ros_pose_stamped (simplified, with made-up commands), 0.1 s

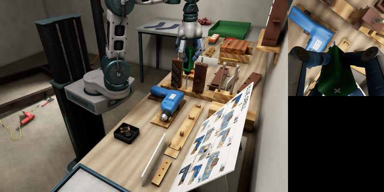R 435 252 273, 5 1 -100, 100 -6 5, 34, tips 0 -25 155, 26 0 156, 0 28 156, -28 0 156. Base. Camera 803 -538 624, -53 65 -55, 79 61 -3
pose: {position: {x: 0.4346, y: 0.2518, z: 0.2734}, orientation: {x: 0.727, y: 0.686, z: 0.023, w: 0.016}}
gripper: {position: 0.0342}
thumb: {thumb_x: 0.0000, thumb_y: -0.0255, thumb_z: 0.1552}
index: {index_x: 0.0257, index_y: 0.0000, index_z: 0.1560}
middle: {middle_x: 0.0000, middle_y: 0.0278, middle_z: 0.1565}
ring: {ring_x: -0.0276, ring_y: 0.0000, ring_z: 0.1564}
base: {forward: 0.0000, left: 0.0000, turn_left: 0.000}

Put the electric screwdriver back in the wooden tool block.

pose: {position: {x: 0.4699, y: 0.2491, z: 0.2760}, orientation: {x: 0.821, y: 0.570, z: 0.029, w: 0.017}}
gripper: {position: 0.0197}
thumb: {thumb_x: 0.0000, thumb_y: 0.0112, thumb_z: 0.1303}
index: {index_x: -0.0253, index_y: 0.0000, index_z: 0.1107}
middle: {middle_x: 0.0000, middle_y: -0.0255, middle_z: 0.1108}
ring: {ring_x: 0.0253, ring_y: 0.0000, ring_z: 0.1109}
